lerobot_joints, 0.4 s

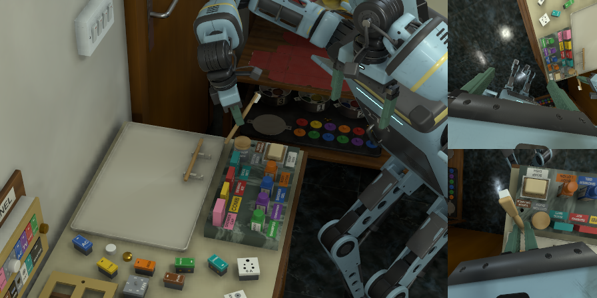R joints 151 55 -115 113 -57 87 75, 412 -250 131, -30 13 -95, 39 92 1, 10. L joints 170 32 -88 88 133 -115 80, 399 160 433, 0 -1 -100, 22 -98 1, 110. Torso joints 337. Base. Camera 1214 968 1255, -40 -65 -64, -86 51 3
{"right_j1.pos": 150.6, "right_j2.pos": 54.8, "right_j3.pos": -115.3, "right_j4.pos": 113.3, "right_j5.pos": -57.1, "right_j6.pos": 86.8, "right_j7.pos": 74.9, "right_grip.pos": 9, "left_j1.pos": 169.7, "left_j2.pos": 31.6, "left_j3.pos": -88.0, "left_j4.pos": 88.3, "left_j5.pos": 133.2, "left_j6.pos": -115.1, "left_j7.pos": 80.1, "left_grip.pos": 100, "t1.pos": 336.8, "forward.pos": 0.0, "left.pos": 0.0, "turn_left.pos": 0.0}

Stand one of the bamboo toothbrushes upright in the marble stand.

{"right_j1.pos": 146.7, "right_j2.pos": 63.9, "right_j3.pos": -116.1, "right_j4.pos": 111.8, "right_j5.pos": -37.9, "right_j6.pos": 82.8, "right_j7.pos": 87.1, "right_grip.pos": 6, "left_j1.pos": 169.7, "left_j2.pos": 31.6, "left_j3.pos": -88.0, "left_j4.pos": 88.2, "left_j5.pos": 133.2, "left_j6.pos": -115.2, "left_j7.pos": 80.0, "left_grip.pos": 100, "t1.pos": 336.3, "forward.pos": 0.0, "left.pos": 0.0, "turn_left.pos": 0.0}
